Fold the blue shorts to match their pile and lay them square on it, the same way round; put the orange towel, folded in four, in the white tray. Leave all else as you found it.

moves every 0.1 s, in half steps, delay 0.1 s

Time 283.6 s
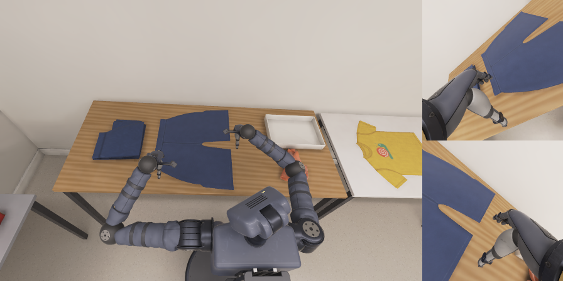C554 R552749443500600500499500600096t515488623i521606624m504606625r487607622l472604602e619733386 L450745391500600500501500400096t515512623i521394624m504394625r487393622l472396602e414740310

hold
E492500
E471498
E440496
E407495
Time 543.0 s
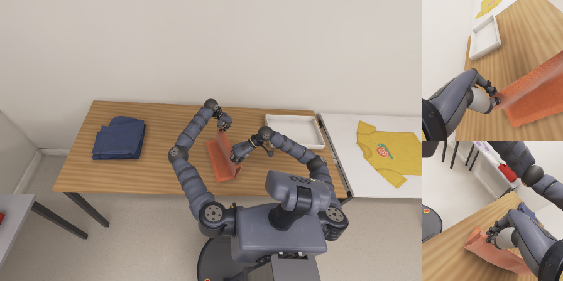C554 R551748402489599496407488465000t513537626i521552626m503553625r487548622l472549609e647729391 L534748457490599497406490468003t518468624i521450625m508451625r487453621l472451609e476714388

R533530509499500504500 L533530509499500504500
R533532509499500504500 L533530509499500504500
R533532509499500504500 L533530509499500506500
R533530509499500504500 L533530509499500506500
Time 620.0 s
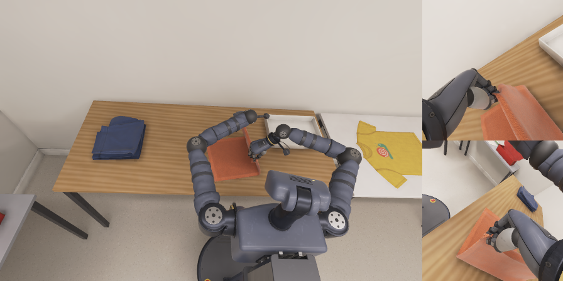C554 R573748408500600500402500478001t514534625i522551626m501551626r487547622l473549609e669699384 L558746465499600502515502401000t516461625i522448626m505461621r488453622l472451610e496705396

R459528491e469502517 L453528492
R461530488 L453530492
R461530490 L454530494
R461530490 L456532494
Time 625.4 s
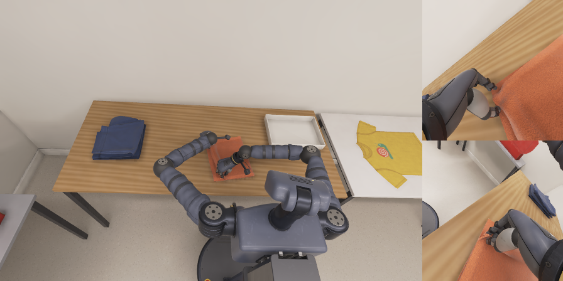C554 R535782400500600500402500478001t514535625i522551626m501551626r487547622l473549609e633715396 L513782457499600502516502401045t509486624i521430629m505423628r488397622l472399604e459722375

Li500492500m500487499
Lm500488498
Li500492500m500488498
Rt506538482i497479490m503490494r500502500l499502501 L500498498i501492500m500491498
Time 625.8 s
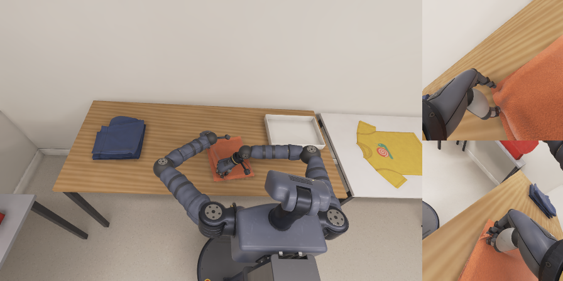C554 R535782400500600500402500478001t514535625i522551626m501551626r487547622l473549609e633715396 L513782457499600502516502401056t509486624i521424629m504406627r488397621l472398604e459722375

R496500499500498500500t503517493i499499499m502503498r499514501l497512502 L500496498i501493500
R493498497t502491499i500519501m502521500r499523501l498525502 L500492500i501493499
R491498498t501479500i499525500m501524500r500528500l500526500 L500490500i500493499
R491498498t501473501i499527498m502519499r501519499 L498490500i500497499
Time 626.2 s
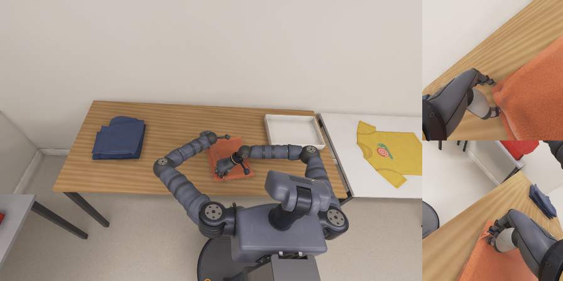C554 R534782400500600500403500478005t514537623i521556627m502558626r487560623l470561611e633715396 L513781457499600502516502401064t509486624i522416629m504398625r488397621l472398604e459722375

R493500497t500484500i500515498m501513499r501512499l502508499 L498490498i500503500
R493500497t500495500i500505499m501506499l502506499e494490501 L500488498i500505500
R493500497m500503500l501504499e492492502 L500488500i500506500e498492498
R491498498t500501500 L498488500e495488497
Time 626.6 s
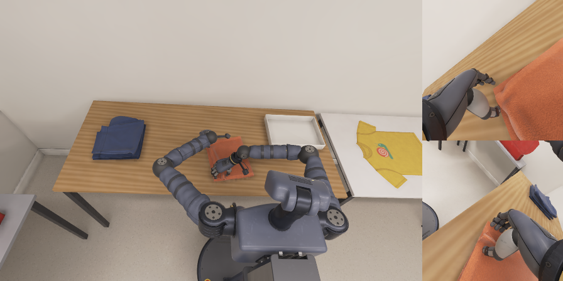C554 R532782399500600500403500478052t515513624i521581625m504579625r487580622l472580610e631714396 L513779457499600502516502401065t509486624i522416628m504397625r488397621l472398604e459721375

R491498498 L498488500i499504499
R493500497 L500488498i499503499
R494498499 L498486498i500504499
R494498499 L498488498500502498500i500505499
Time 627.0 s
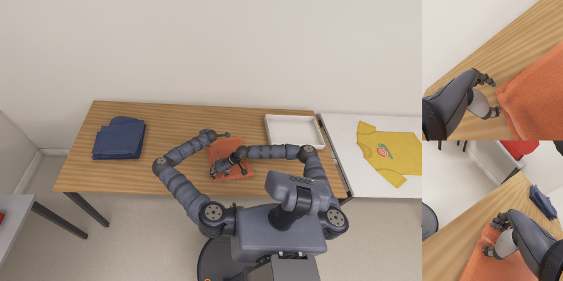C554 R531781399500600500403500478051t515514624i521580625m504580625r487581622l472582609e629714397 L512776457499600502516502401062t509486624i521421628m504397625r488397621l472398604e458719375

R493500497 L500490500i500505499
R493500497 L500492500500500500500i500504498
L500492500i500503499
L500494500
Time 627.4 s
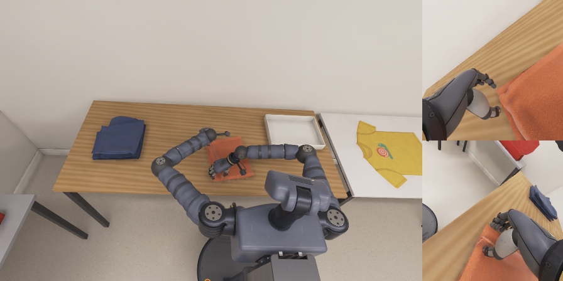C554 R529781398500600500403500478051t515514624i521580625m504580625r487581622l472582609e628714397 L512774457500600502515502401059t509486624i521427626m504397625r488397621l472398604e458718375

hold
hold
hold
R502480500t500495500i500505500m500505500r500505500l500505500 Lt506505501i500486500m500518500r500518500l500514505
R506460501 L502498498500502500500
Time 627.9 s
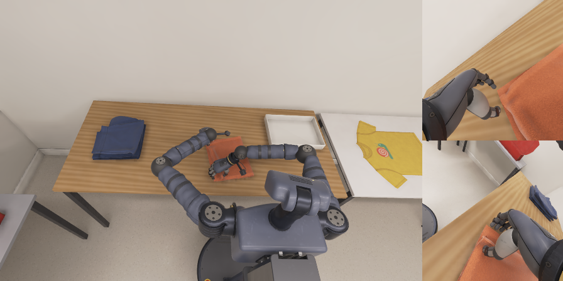C554 R529781398500600500403500478051t515514624i521580625m504580625r487581622l472582609e628714397 L512773457500600502515502401058t509486624i521429626m504397625r488397621l472398604e457718375

R508456500 Lr500512500l500511504
R508464500 L502498498t501502500r500503500
R508478500500506500500 L502500498498502500500
R511490502500512500500 L503500495498504500500
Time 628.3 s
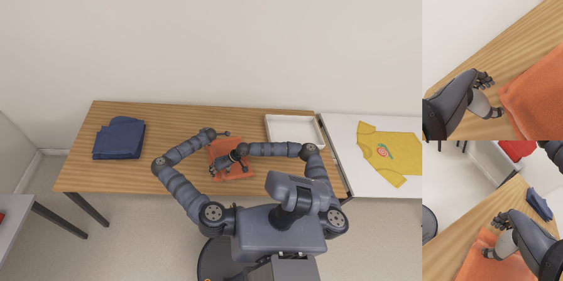C554 R530773398500600500403500478061t515509624i521585625m504585625r487585622l472587609e630710397 L512773456500600502514502401061t515491625i521415626m504415625r488414622l472412609e457718374

R515494503500516500500e514476499 L505498495500504500500
R517496502500518500500e518474498 L506496492500506500500
R521496503500520500500e522476497 L506498490498506500500
R524498505500520500500e526478496 L506498490498506498500
